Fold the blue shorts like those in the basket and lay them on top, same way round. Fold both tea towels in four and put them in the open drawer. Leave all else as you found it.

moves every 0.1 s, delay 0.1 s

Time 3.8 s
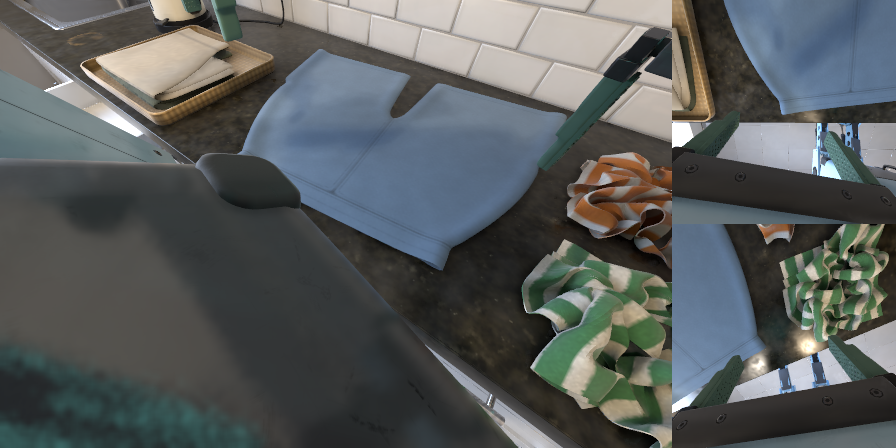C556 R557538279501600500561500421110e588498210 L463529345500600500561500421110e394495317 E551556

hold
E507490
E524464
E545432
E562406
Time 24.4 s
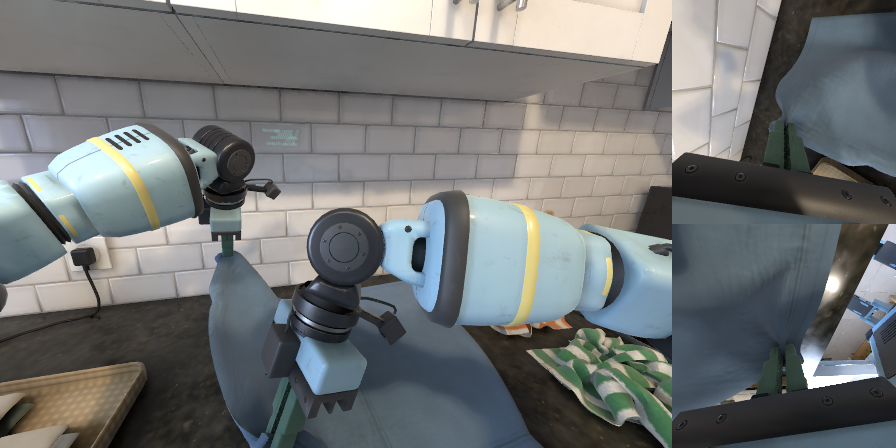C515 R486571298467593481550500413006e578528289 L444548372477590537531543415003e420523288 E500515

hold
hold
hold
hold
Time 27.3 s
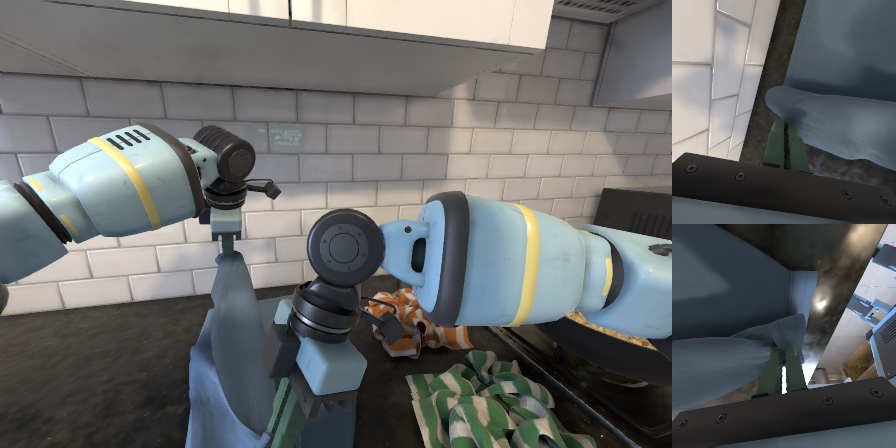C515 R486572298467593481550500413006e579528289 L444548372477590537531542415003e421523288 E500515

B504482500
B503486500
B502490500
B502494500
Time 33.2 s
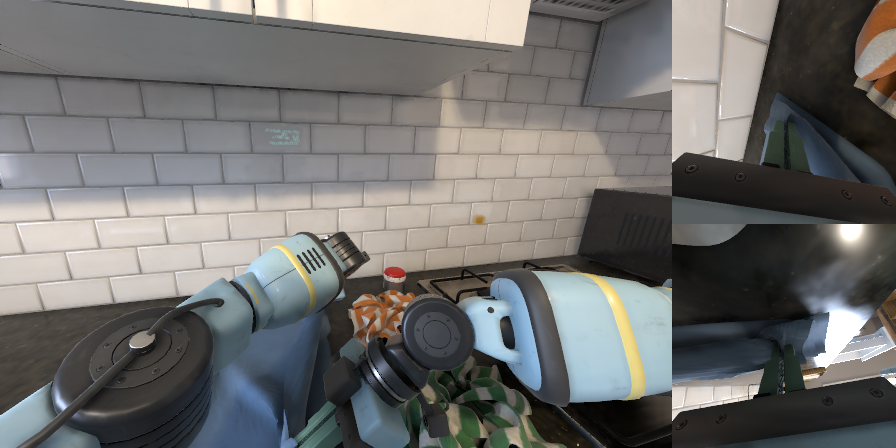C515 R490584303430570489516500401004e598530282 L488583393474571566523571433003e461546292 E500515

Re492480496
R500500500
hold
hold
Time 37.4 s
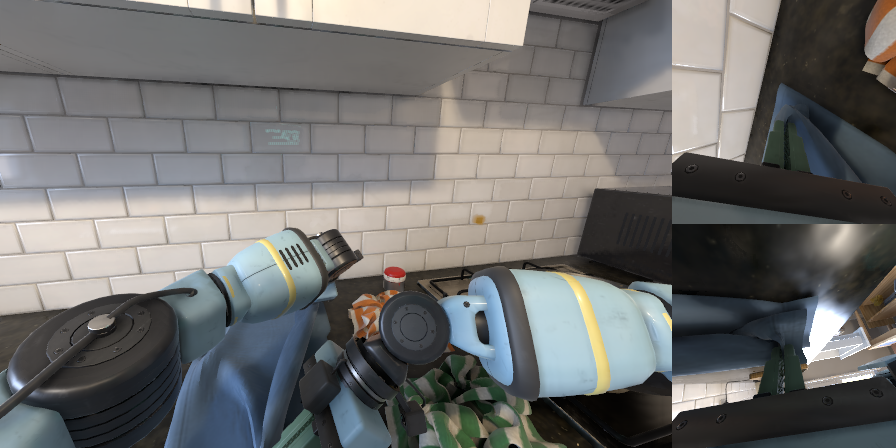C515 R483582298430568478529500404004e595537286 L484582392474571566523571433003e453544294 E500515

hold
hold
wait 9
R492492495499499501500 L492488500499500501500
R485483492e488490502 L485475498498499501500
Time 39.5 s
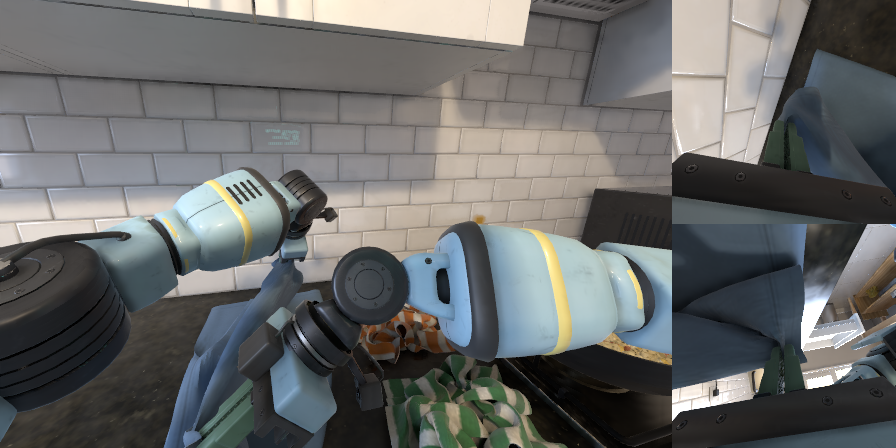C515 R468564292427564475532500405004e582529288 L467555386470576558524565428003e441529292 E500515

R485486492 L477475494
R485486492 L477475493
R485487492 L476476493e480485494
R486488492 L476477493e481485494
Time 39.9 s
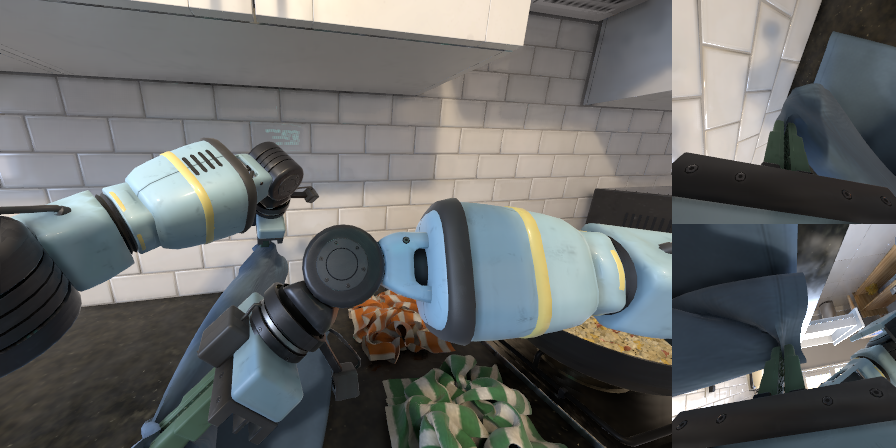C515 R461558290427564475532500405004e577525288 L457544383471576558524565428003e431523289 E500515

R486489492 L475477493
R486489493 L474477492
R486490493 L474479492
R488491494 L475480492
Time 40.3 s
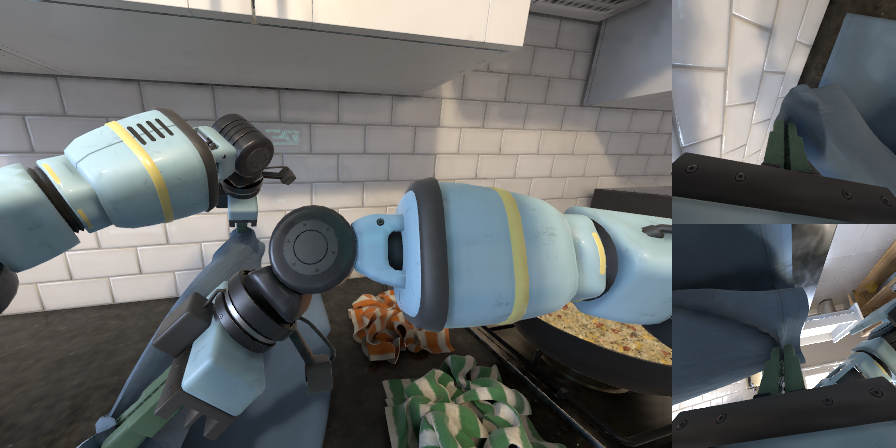C515 R455554287427564475532500405004e571522288 L446535379471576558524565428003e422519286 E500515

R493495496 L484488495500500500500
L495495499
R500500499
hold
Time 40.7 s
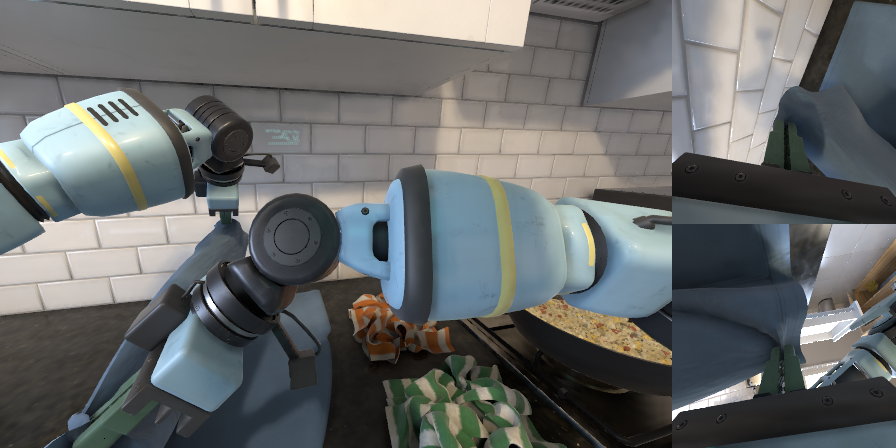C515 R453552286427564475532500405004e569521287 L442532378471576558525564428003e420518285 E500515

hold
hold
hold
hold
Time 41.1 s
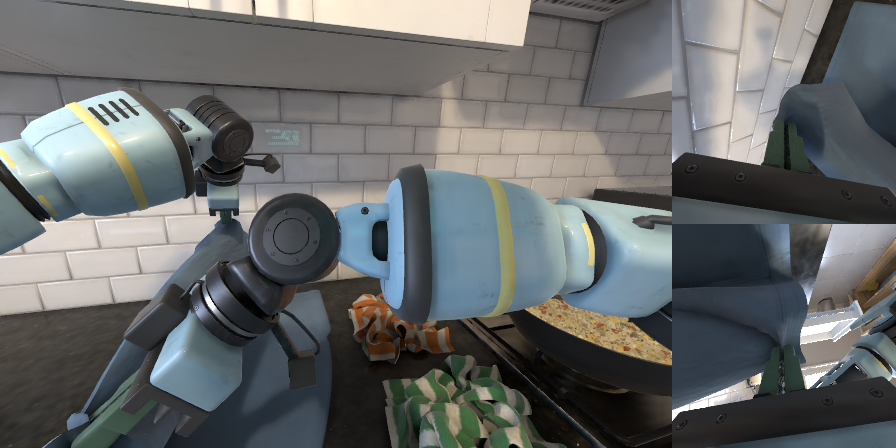C515 R453552286427564475532500405004e569521287 L442532378471576558525564428003e420518285 E500515

hold
hold
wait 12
R507502501500500499500 L510505505502500500500
R515504503e512498498 L521510509503501500500
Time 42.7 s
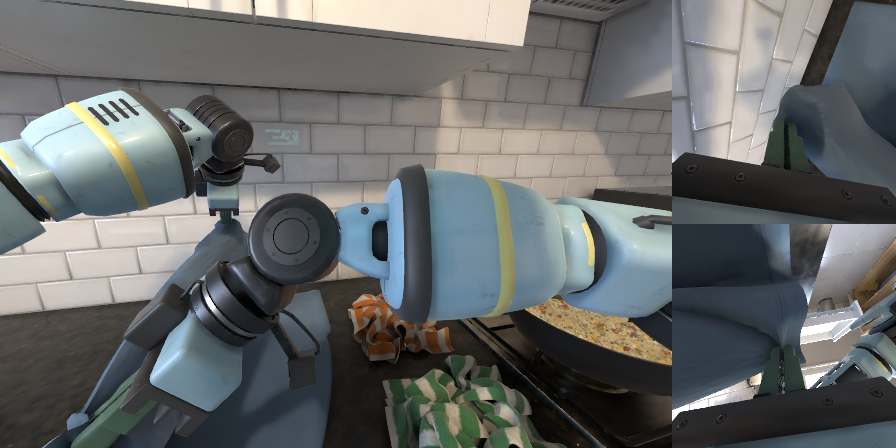C515 R454552286427564475532500405004e570521287 L442532378471576558525565428003e421518285 E500515

R519505505501500498500e515497497 L526514511504501500500
R518506505 L526514510504501500500
R516507504500501498500 L524515510504501499500
R516508504500501498500 L523516510504501499500
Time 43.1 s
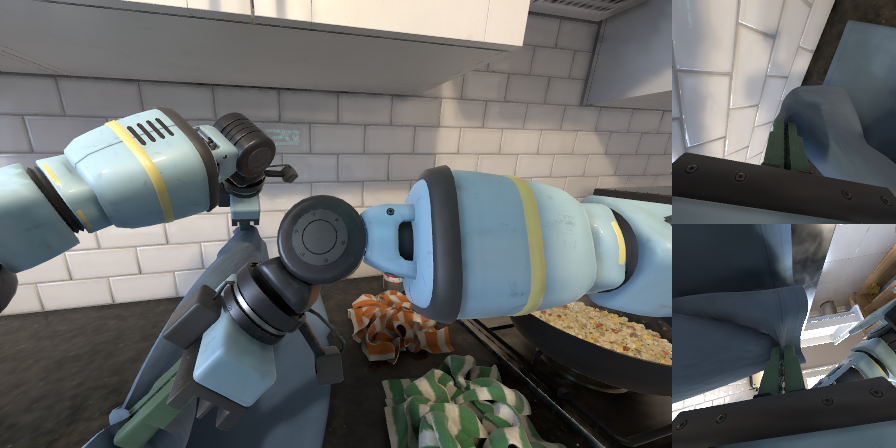C515 R461554289428565476531500405004e576521286 L453538382472573562524568430003e426521288 E500515

R516508504 L522517509504502500500
R516509503501500498500 L521517509504502500500e511505504
R516510504 L521518509
R516510503 L521520509
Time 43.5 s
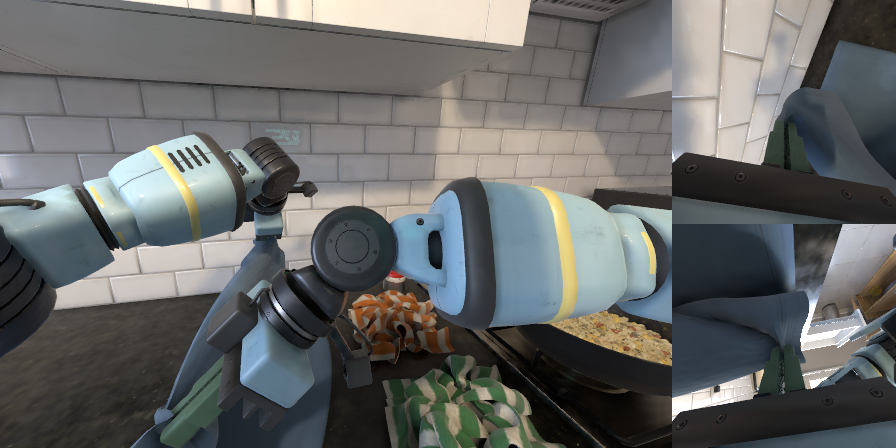C515 R467558291429567479529501404004e582522286 L462545385473571565523570433003e432524290 E500515

R516512503499499500500 L520522509
R515513503 L519523509
R514515502 L518524508
R514516502 L517524508
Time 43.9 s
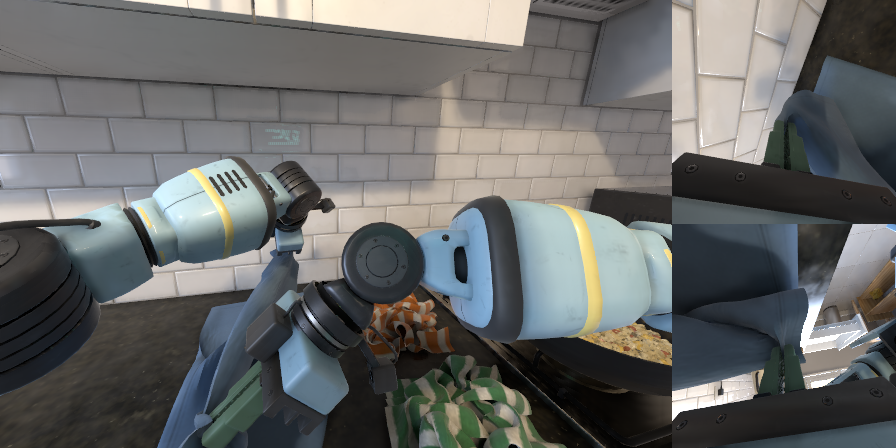C515 R474562293429567479529500404004e588527286 L470554388473571565523570433003e440530292 E500515

R513516502 L515524507
R511515501 L514524506
R510516500e508506499 L512524506
R509516500 L510523505
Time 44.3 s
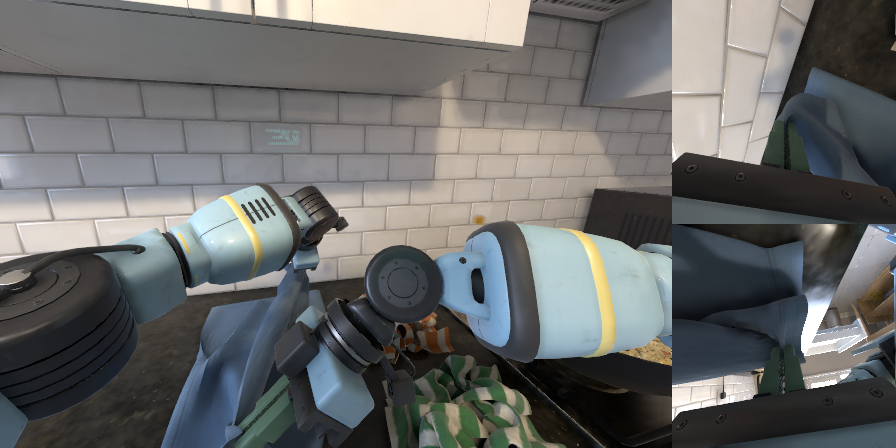C515 R479569295429567479529500404004e592530285 L477564390473571565523570433003e446536293 E500515

R508516500 L509522505
R507517500 L509522505
R507518500 L508523505
R506518499 L507523504
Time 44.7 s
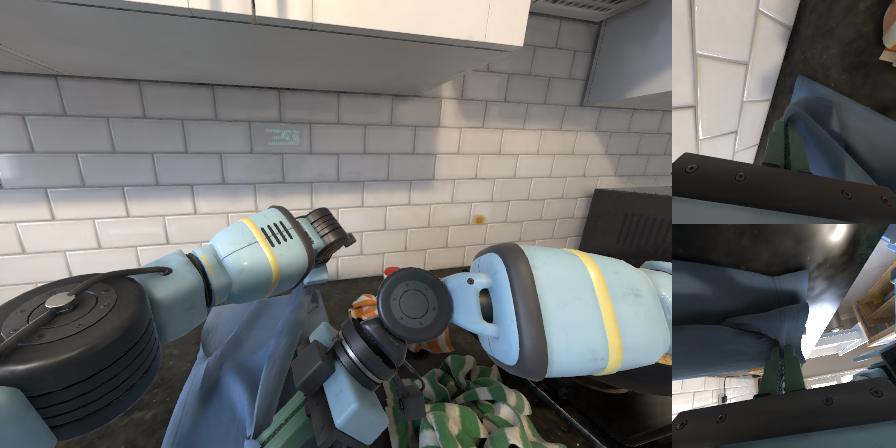C515 R482575296429567479529500404004e595534286 L481574391473571565523570433003e450541294 E500515

R505519498 L505522503
R504518498 L504520503
R503511498 L502513503
hold
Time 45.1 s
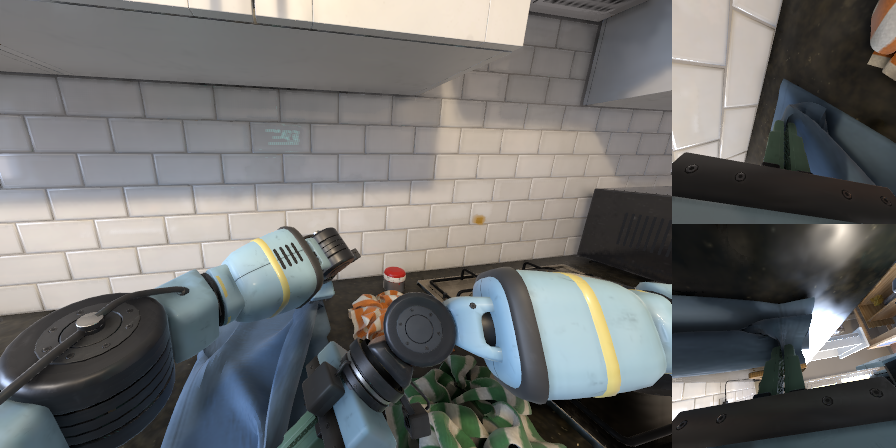C515 R484583297429567479529500404004e596538286 L483582391473571565523570433003e451545294 E500515

hold
hold
hold
R500501497500499500510 L500501502501500500510
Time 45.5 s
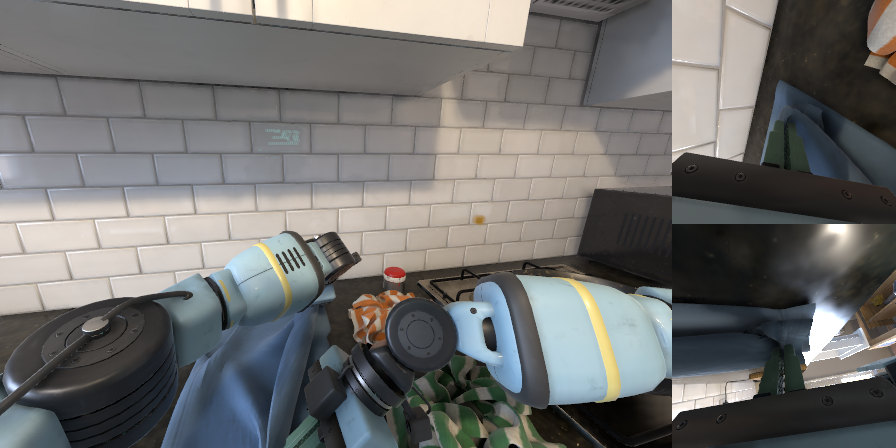C515 R484583297429567479529500404004e596538286 L483583392473571565523570433003e451545294 E500515

R500501497500499500506 L499501502501500500506
L499501502
hold
L501500500
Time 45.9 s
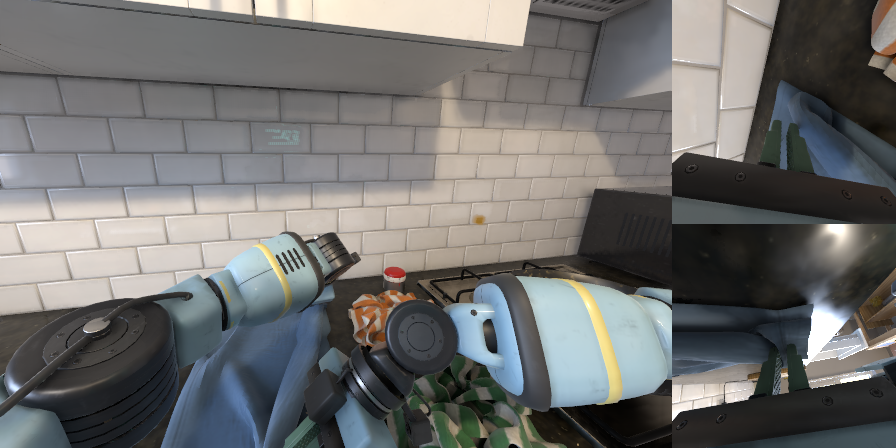C515 R484583296429567478530500405010e596538286 L483583392473570566523571433009e451546294 E500515

hold
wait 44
R500500499500500500509 L500499500500500500510
hold
R501500500500500500515 L501498500500500500520
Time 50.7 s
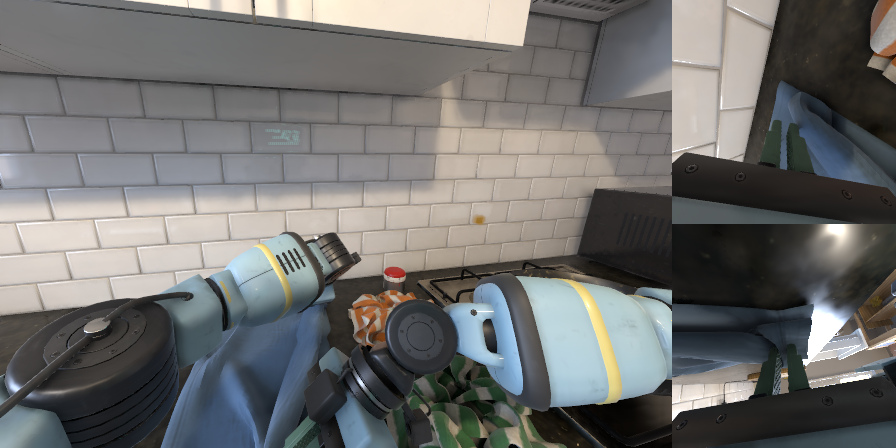C515 R484583296429567478530500405019e596538286 L483583392473570566523571433016e451545294 E500515

L501498500
R502499500500500500510 L501497500500500500510
L500497500
R504497501500500500503 L501495500500500500503
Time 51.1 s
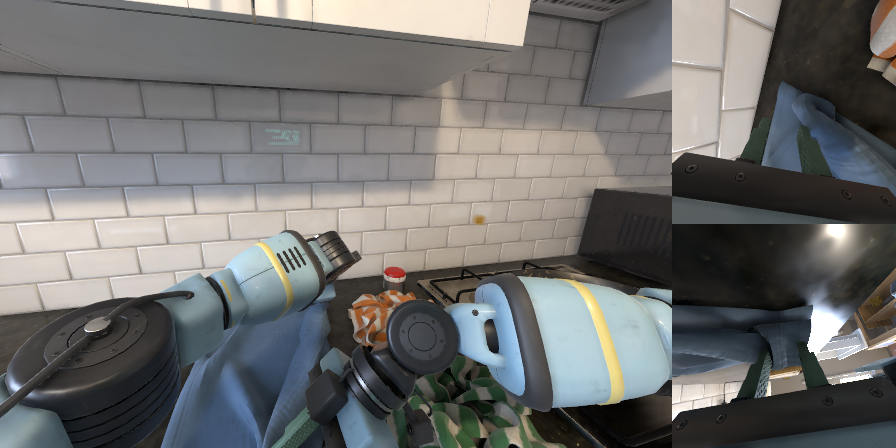C515 R485583296429567478530500405039e597538286 L483582392473570566523571433039e452545294 E500515

R508495502 L503493500
R514490504500500500504 L505490499500500500504
R519486506e513495492 L507487497
R519484507500500500504 L506484497500500500504
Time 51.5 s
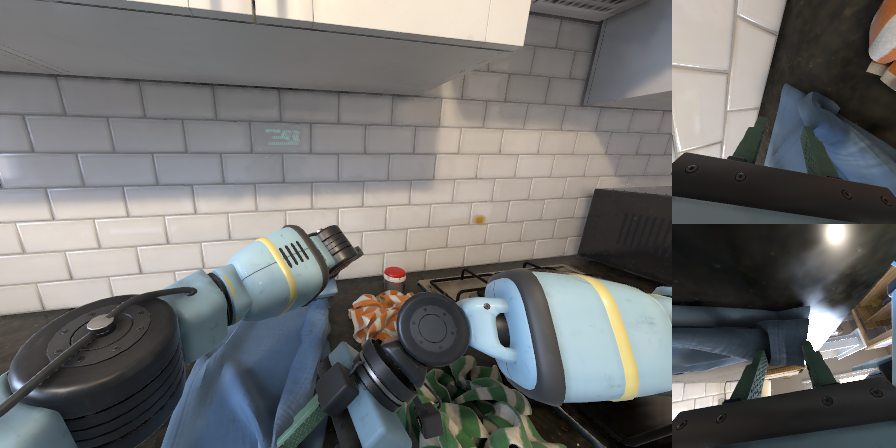C515 R490580297429567478530500405046e601537283 L485578392473570566523571433046e454543293 E500515

R515483506 L505483496
R509483505501500497500 L502483495498500499500e502488497
R505484504502500492500 L500483494496500498500e503487497
R502485502503499488500 L496481492495500497500e497486498
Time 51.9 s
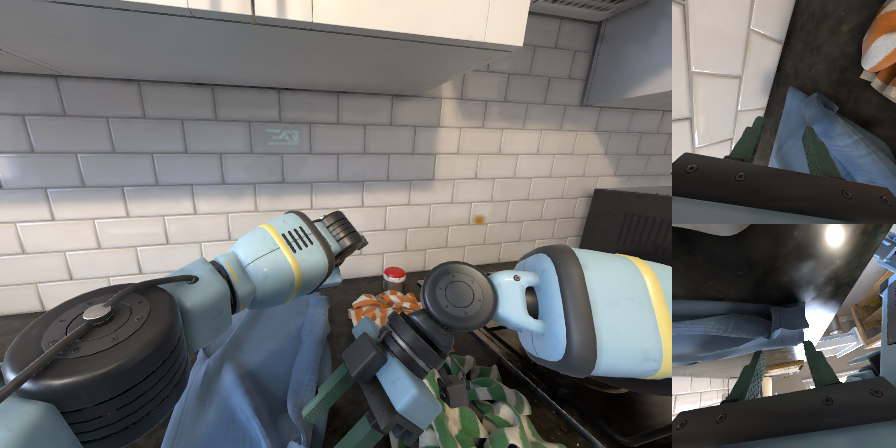C515 R495572300431570479530500404050e603532281 L486571390474572565524570432050e456538292 E500515

R502485502504499488500 L493481489494501497500
R502485502504500488500 L490479487494501497500
R502485503504500487500 L489479486493500497500
R501483502504500487500 L486477484493500497500
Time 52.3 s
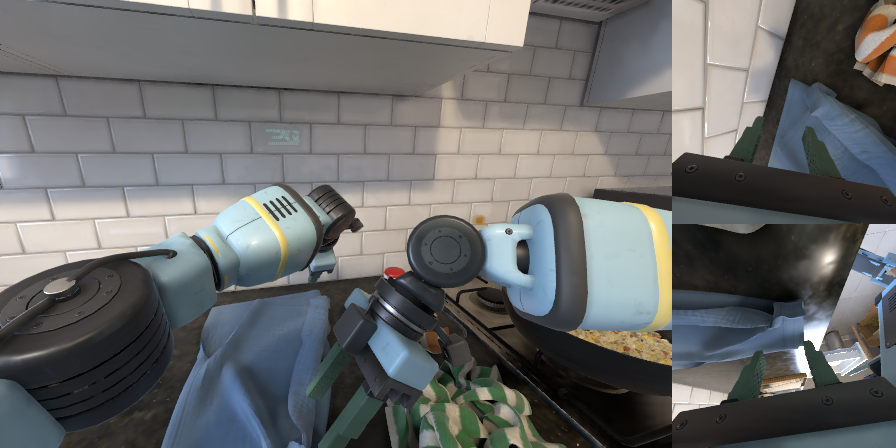C515 R496566300445582483530500405050e596521280 L483562385478578558526562426050e450532292 E500515

R501482502504500488500e481482499 L483475482494500497500
R501481502504500488500e481486500 L481474480494501497500
R501481501504500488500e479485499 L479473480494501497500
R501485501503500490500e483489499 L483479484495500498500
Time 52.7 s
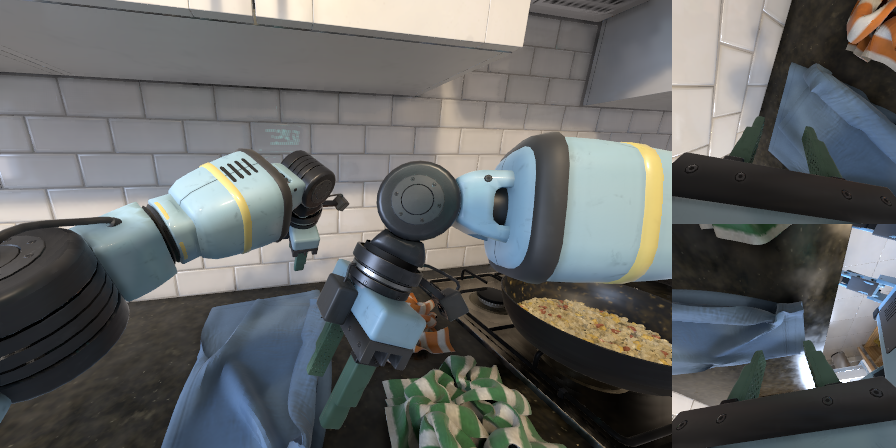C515 R497558301462592488530500405050e588513279 L476551377482584551528554420050e438525290 E500515

R500492500 L492490492
hold
L501501501
hold
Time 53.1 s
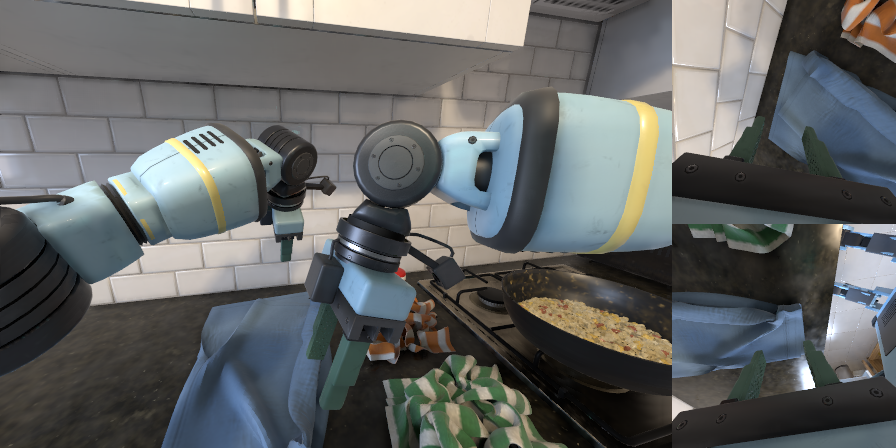C515 R497554301468594489530499405050e585512279 L472547374483586548529551419050e436523290 E500515

R499501500500499500503 L494500491499500499503
R499503500500499501500 L484501476498501497500
R499504500499500502500 L475502465497501496500e445496492
R499504499499500503500 L473503460496501496500
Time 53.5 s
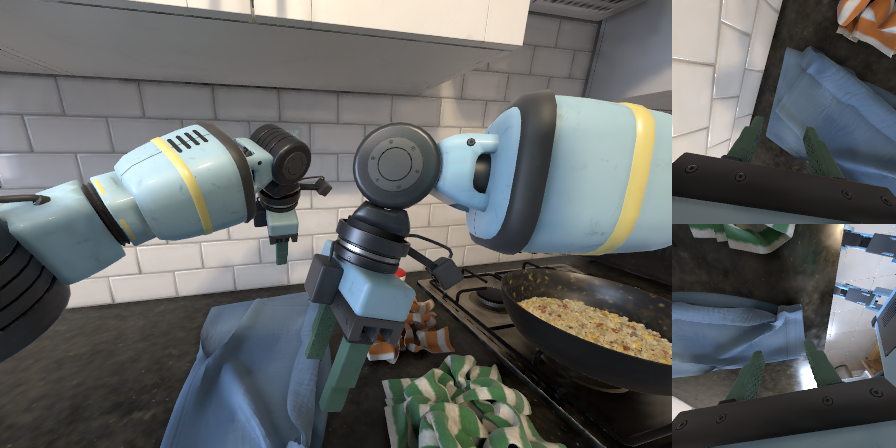C515 R497555301467594489531499405053e586513280 L468547367486587546529548418053e422523288 E500515

R500504498499499503504 L475504458495501496504
R500505499499499503500 L477504459495501496500
R499505499 L479504460495501496500
R499505499499500502500 L481505461495501496500
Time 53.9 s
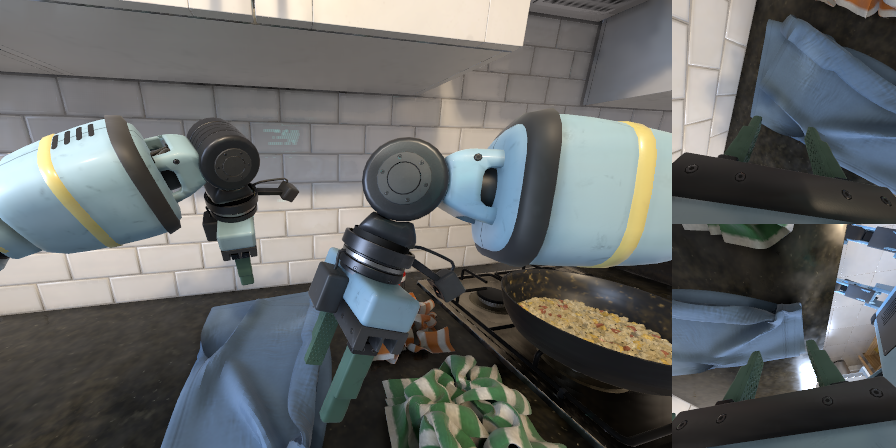C515 R497557301463592487531499405057e588515280 L457549350492591541530542414057e402525282 E500515

R499505498499500503505 L483506461495501496504e467505483
R499505498499499503500 L485506463495501496500e470504482
R499505498499499503500 L487506464495501496503e474506484
R499505498 L490506466495501496500e477506485
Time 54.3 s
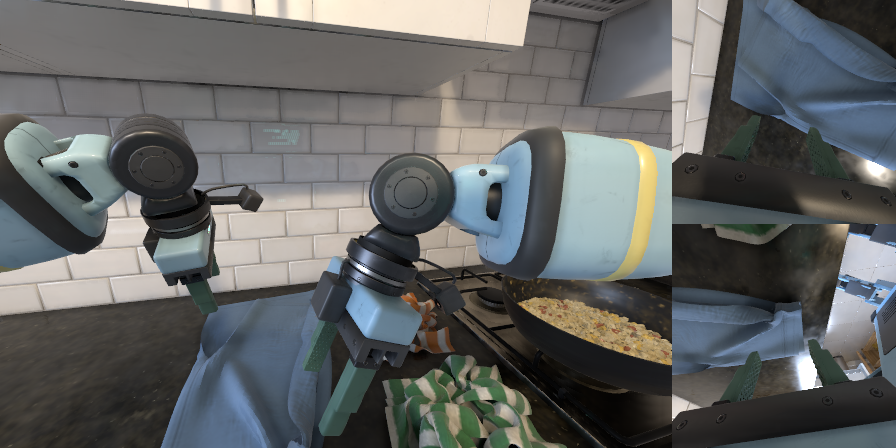C515 R496559300460590486532499405062e590518281 L450551333498593536531535412064e389527275 E500515

R499504499500500503504 L493506467495501496500
R499505498499499503500 L495506468496501496500
R499505498499499502500 L497507469495501496504
R498505498500500501500 L500508471494500497500
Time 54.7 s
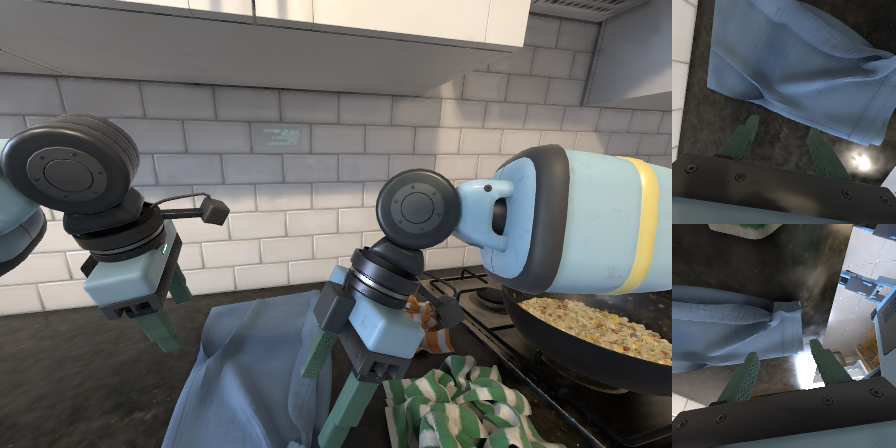C515 R496562300456589484533499406066e591520282 L447554319504595530532528409068e381530269 E500515

R498506498500500501504 L501508472494500498500
R499506498500500500500 L503509472494500498500
R498505498 L504509472494500498504e493501493
R497505497 L506510473494500498500e496500495
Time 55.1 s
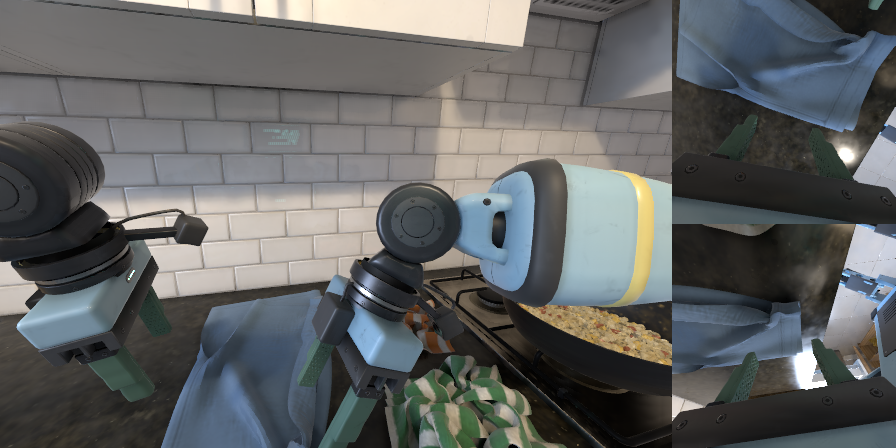C515 R495564299456588484533500406070e591521282 L448558307507597522533518407072e377532266 E500515

R497506496500500500504 L507511474494500498500e497502497
R498506497 L509512476494500498500e498503499
R497506497 L511512477495500498503
R496506496 L513513477495500498500
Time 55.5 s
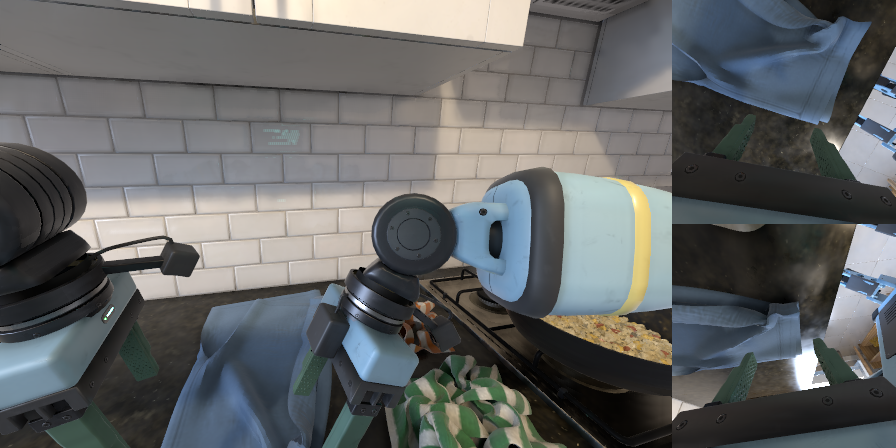C515 R494566297456588485533500406074e591521282 L451562296510599514533510406075e376533266 E500515

R496506496500500500503 L515513478494501498500
R496506496 L517514480494501498500
R497505497 L517513483495500498500
R498503498 L510507490
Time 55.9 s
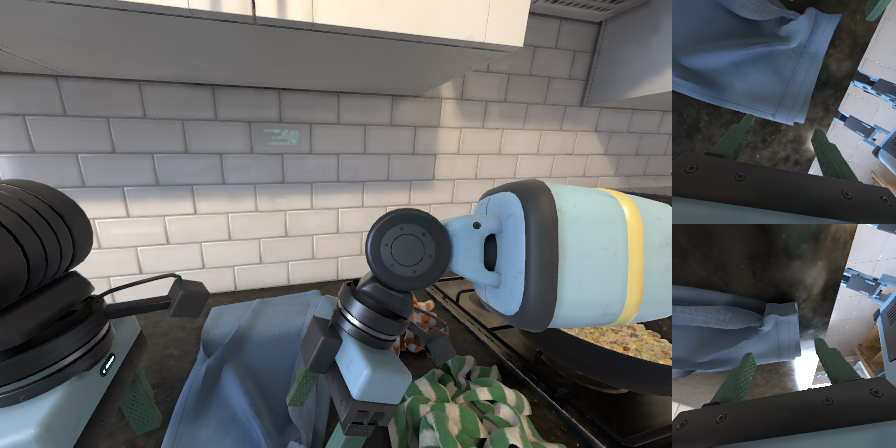C515 R492569296456588485533500406077e590522283 L458568286513599506533501405075e379534269 E500515

L503502497499500500503
R500500500
hold
hold
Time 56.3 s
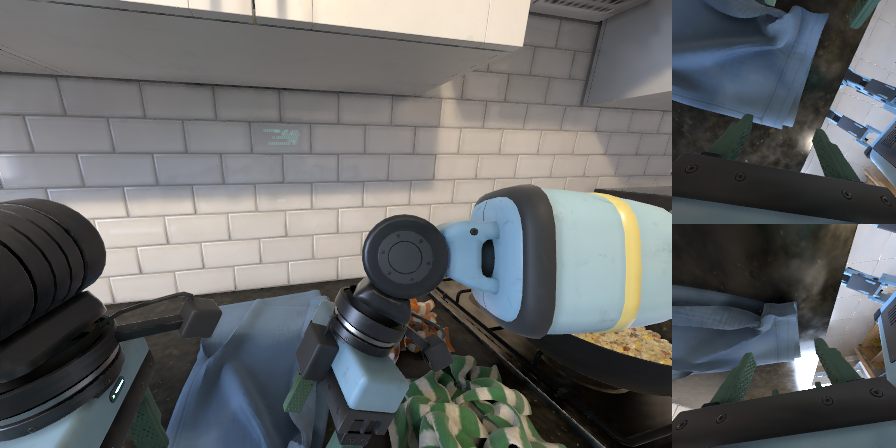C515 R492570295456588485533500406077e590522283 L460570285513599504533500406078e379534269 E500515

hold
R497511498501500499500 L500512501501500500500
R494523496502500499500 L500524501502500500500
R493527495503500499500e494502503 L500527501502500500500e498510500
R495524496503500499500e494499502 L501525502502500500500e499507499
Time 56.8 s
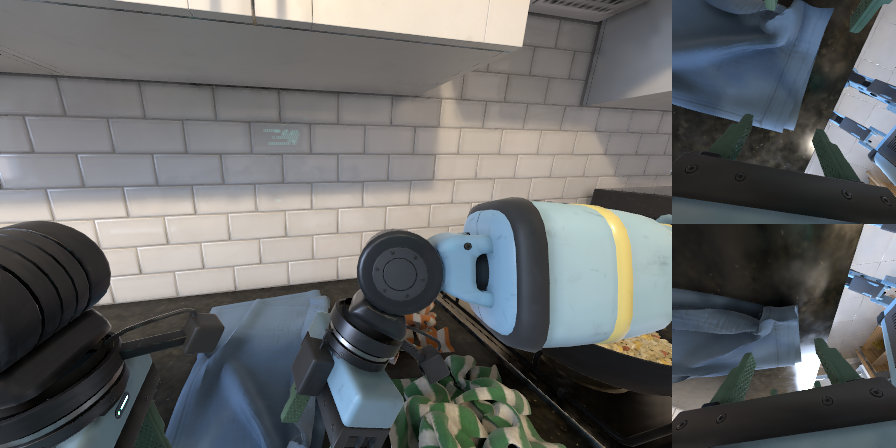C515 R490576294457589486533501406077e588523284 L460576285513599506533502406078e378537269 E500515

R497520497503500499500 L501521501502500501500
R498518498503501499500 L500519500502500501500
R499515499 L500516501
R499513500 L500514500
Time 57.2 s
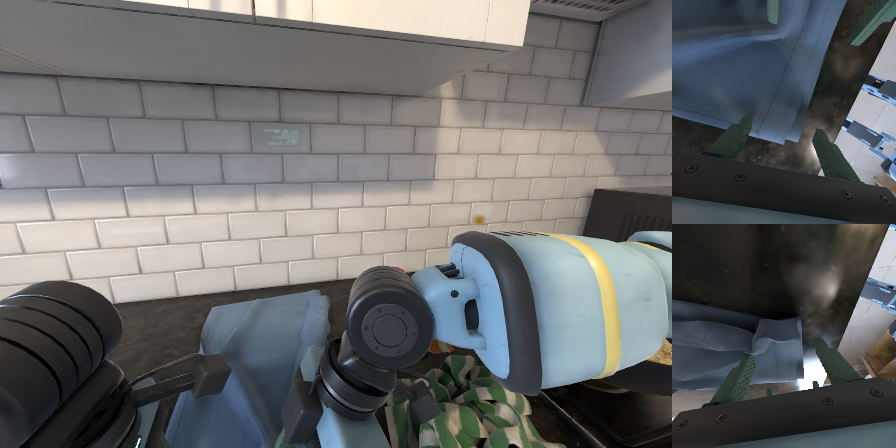C515 R489585293458590491532505406077e586523285 L460585285512599509533505406078e378540270 E500515

R500512500 L500513500
R500511500 L500512500
R500510500 L500510500
R500509500 L500509500
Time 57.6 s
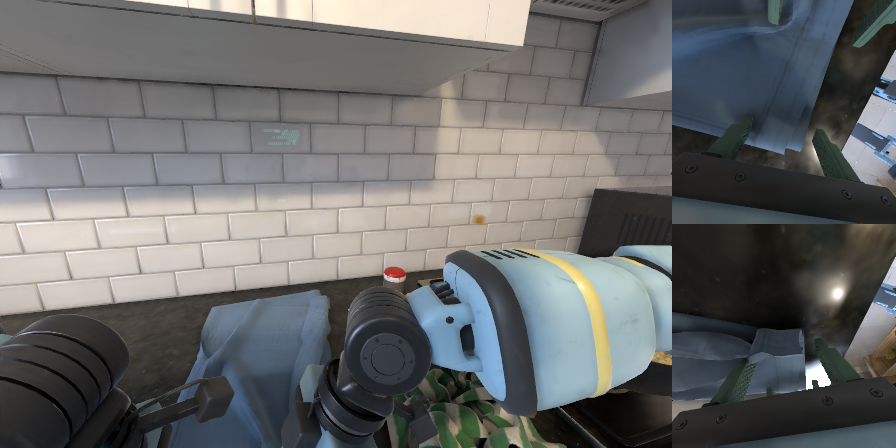C515 R488590293458590491532505406077e586526286 L460591286512599509533505406078e378543270 E500515

R500506500 L500507500
R500504500 L500504500
R501503500 L500502500
hold
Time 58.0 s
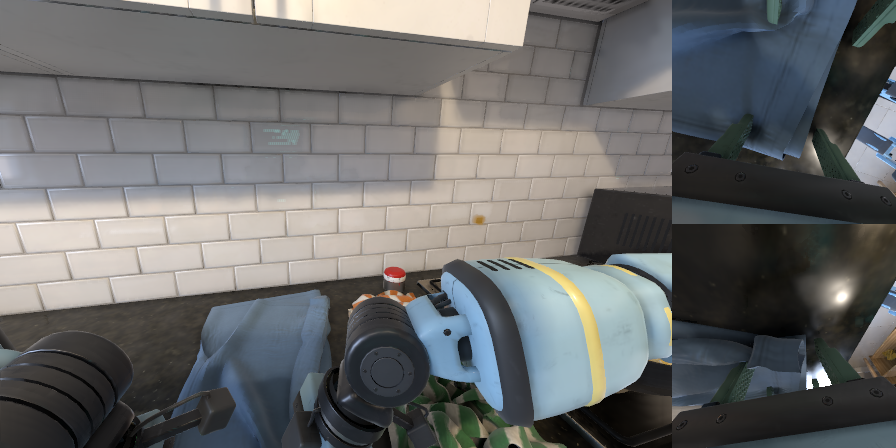C515 R488592293458590491532506406077e586526286 L460593286512599509533505406078e377544270 E500515

hold
hold
R500502501499500499494 L499502501500501500493
R499502503499500499487 L499502502500501500486
R499502503 L499502504
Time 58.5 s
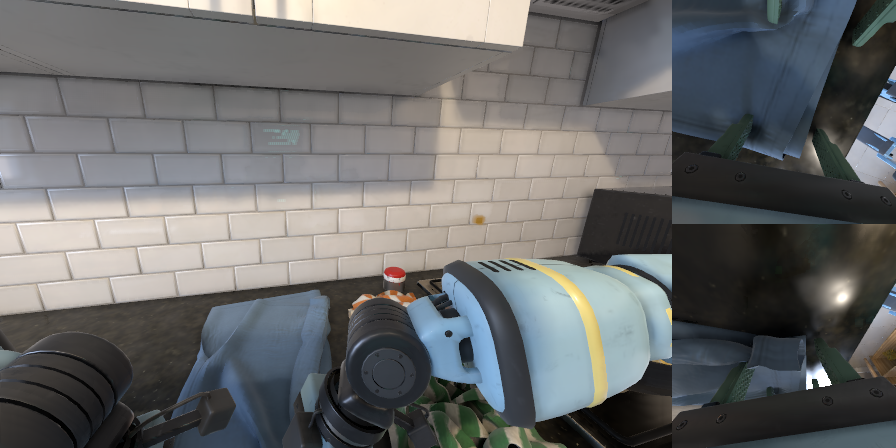C515 R488592294458590491532506406070e585527287 L460593286512599510532505406067e377545270 E500515

R499503502499500499490 L499502503499500500490
R499503503 L499502503
R499503502499500499495 L499502502499500500496
R499503503 L498502503
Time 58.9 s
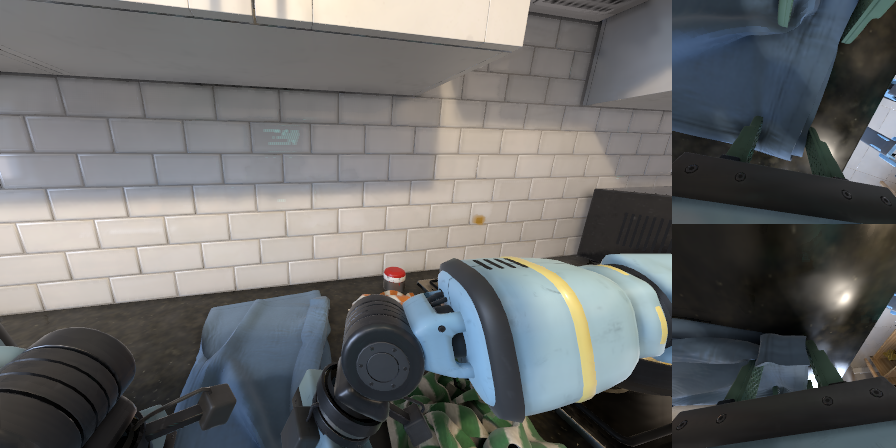C515 R488592295458590491532506405050e585527287 L460593287512599510532505406051e377545270 E500515

R499503502500499500492 L498502503500500500492
R499503503 L499502503
R499503502499500499494 L499502502499500500493
R499503503 L499502503
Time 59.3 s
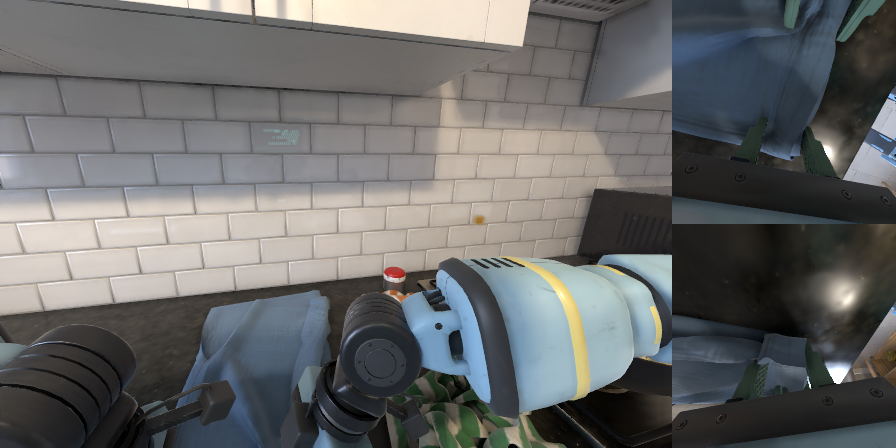C515 R488591296458590491533506406038e584527287 L459593289511599510532506406037e377545270 E500515

R499503503499500499493 L498502503499499499494
R499503503 L498502503
R499503503499500500492 L499502503499500500492
R499503503 L499502503
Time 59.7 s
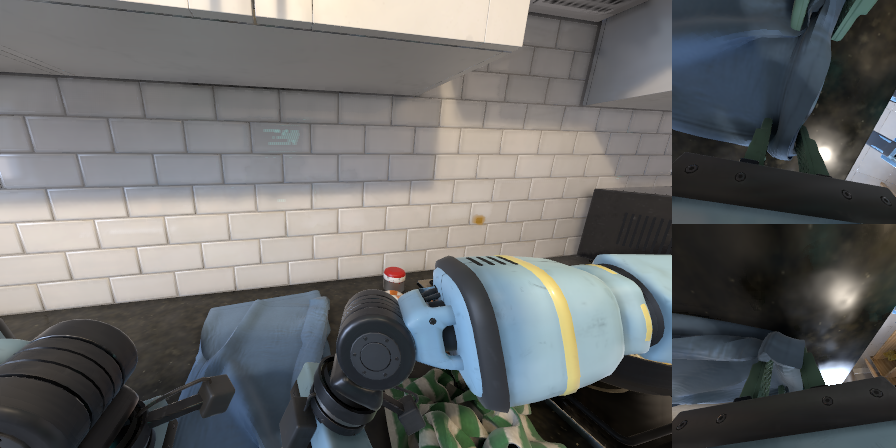C515 R487591297458590491533506406025e584528288 L459593290512599510533505406025e377545270 E500515

R499504503500500499493 L499503503499500500493
R499504504500500499500 L498503503
R499504504499500499492 L498503503500500500493
R499503504 L498503503
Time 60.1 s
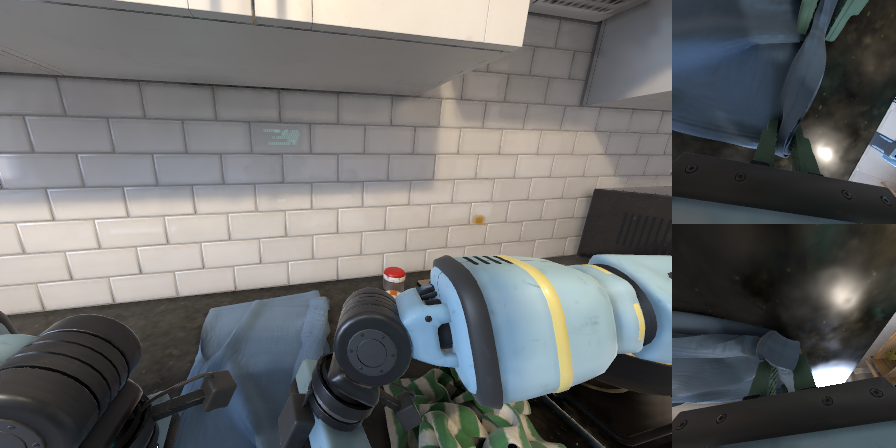C515 R487591299458590491533506406014e583528288 L458593291512599510533505406013e377545270 E500515

R500504503500500499493 L498503503499500500493
R499504504500500500493 L498503504499500500494
R499504504500500500495 L498503503
R500504504500500499495 L497503503499500501495
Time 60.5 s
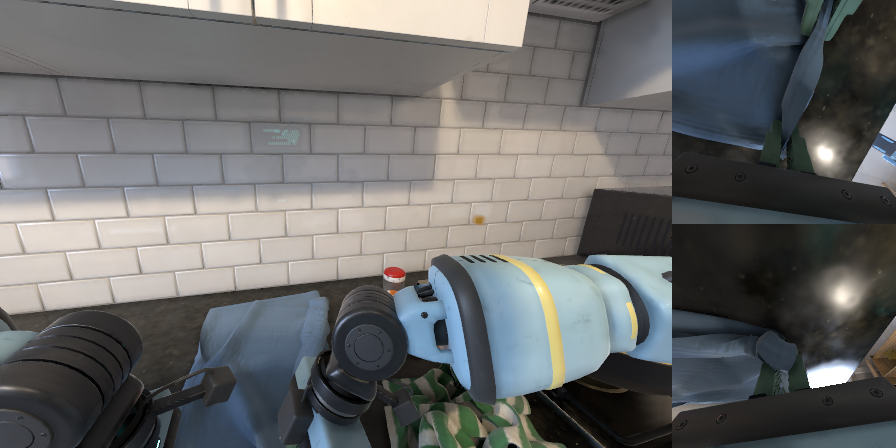C515 R486591300458590490533505406010e583529288 L458593292512599510532505406009e376546270 E500515

R500504504500500499495 L497503504499500501495
R500504504
R500504503
hold
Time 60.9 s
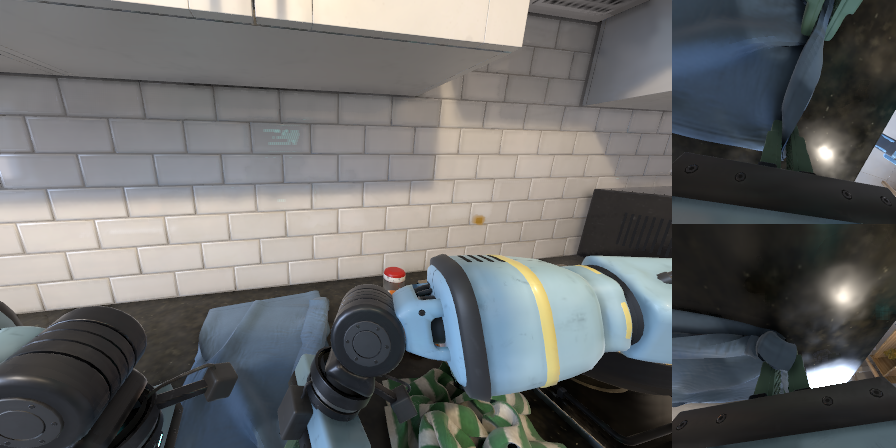C515 R486591300458590490532505406010e583529289 L458593293512599509532505405008e377546270 E500515

hold
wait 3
R500497503 L498496502
R500490505e498493498 L497488503
R500484506e498490497 L497482504
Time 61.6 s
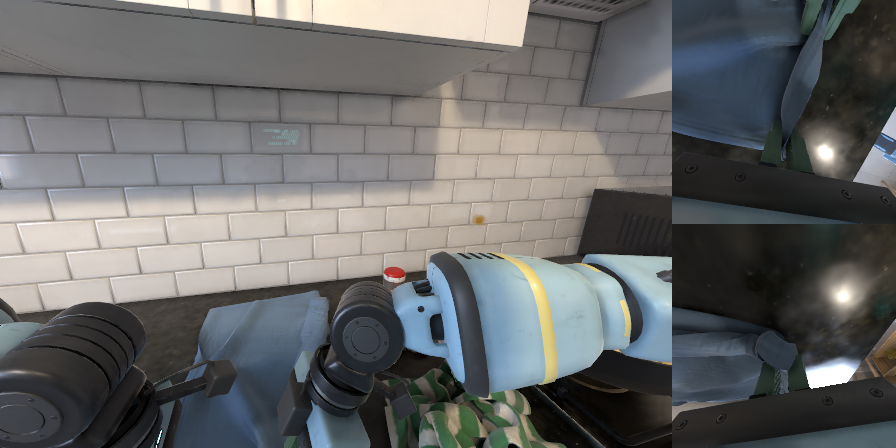C515 R486589301458590490533505406010e582528288 L457590293512599509532505405007e377544269 E500515

R499481505 L498479504
R499479504 L498478504
R499479504 L498478504501500500500e500487497
R499477506503500501500 L497476505503500501500
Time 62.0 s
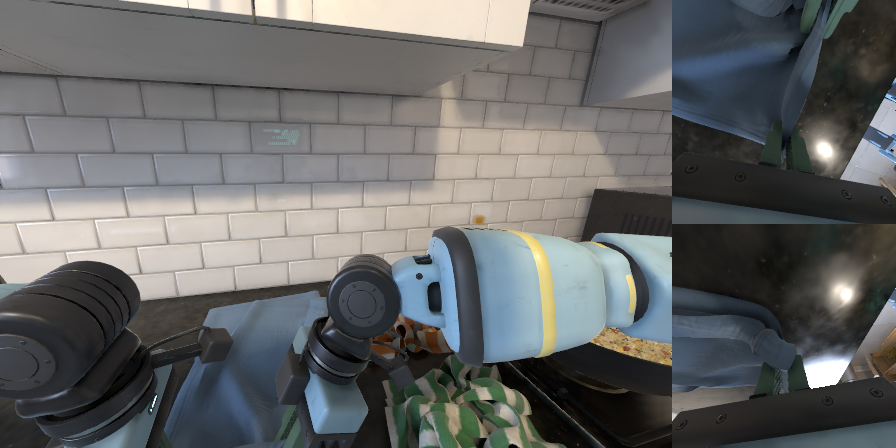C515 R485580303458590491532505406010e582524287 L457581295512599509532505406007e377540269 E500515

R499476506505500501500 L497475505505500502500
R499474506506500501500 L497474505506499502500
R498474507506500502500 L496473505506499502500
R497473507507500502500e500485493 L495471506506500503500
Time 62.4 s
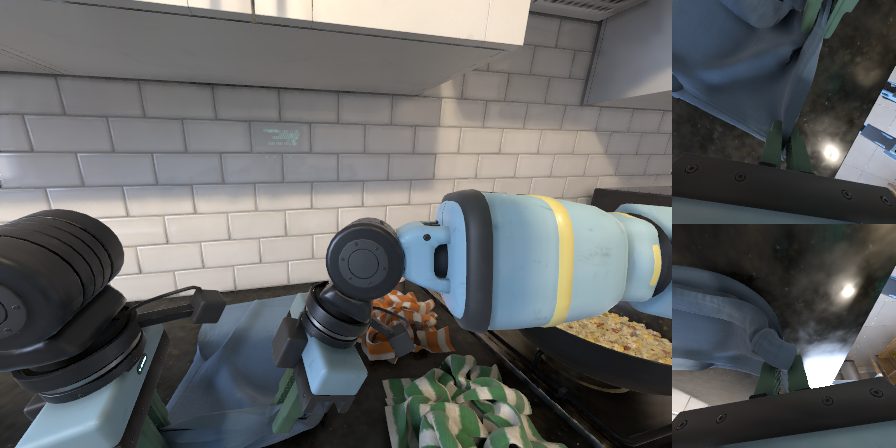C515 R484569305456590498532514406009e582520285 L455570297509598517533513407007e378534268 E500515

R497472507507500502500e499483492 L496470506507500503500
R497470507507500502500 L496469505507500502500
R497469507506500502500 L495468505506500502500
R497467507506500501500 L495467506506500503500
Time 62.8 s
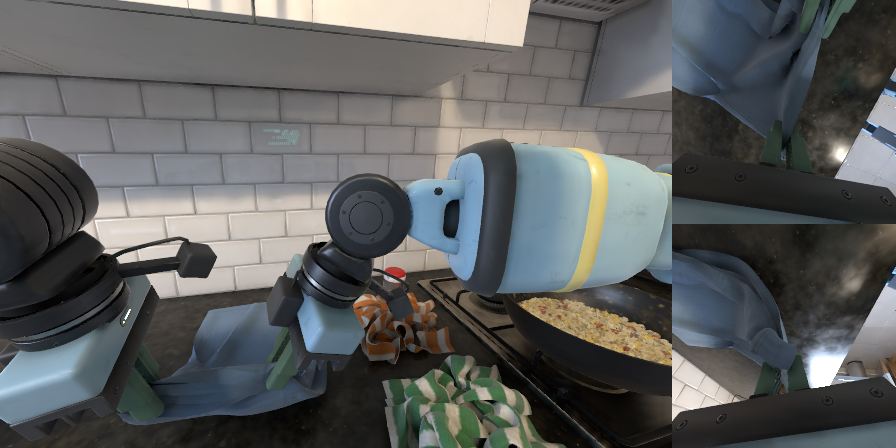C515 R483557308453588506532523408009e581514282 L454557300506596526532523408007e380528267 E500515

R497466508507500501500 L495466506507500503500e505483496
R496465508507500502500 L495464506507499503500e505482495
R496466507507500502500e496495497 L495465506506500502500e505483495
R498478505e497500501 L497478504504500501500
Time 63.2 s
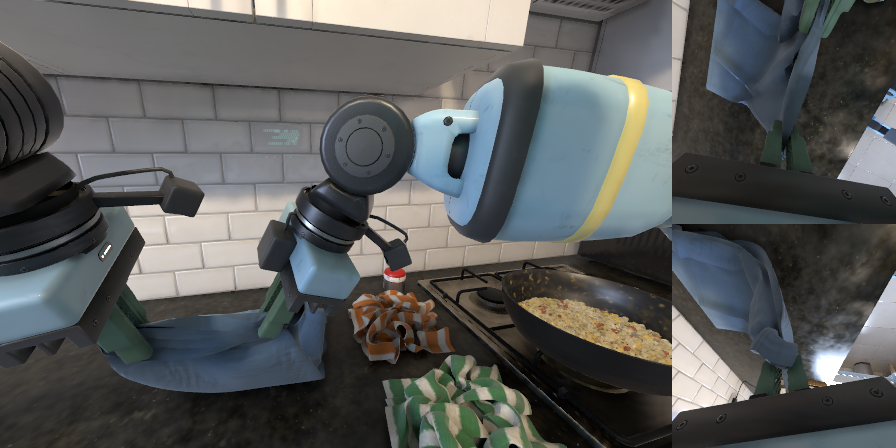C515 R481542311451586514531533411009e579510280 L452542303503594535531532411007e382521266 E500515

hold
L499499500
hold
hold
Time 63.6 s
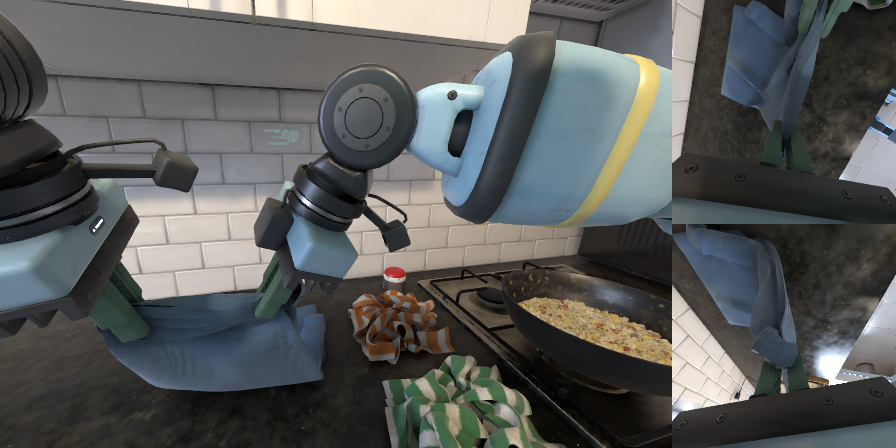C515 R480540312451586515531534411009e579510280 L452540303503593536531534411007e382520265 E500515

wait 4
R501499500
R501496500e501504504 L499496500e502503505
R501490500501500500500e500506508 L499489500e504503510
R501483500e498502508 L500483500501500501500e505498510
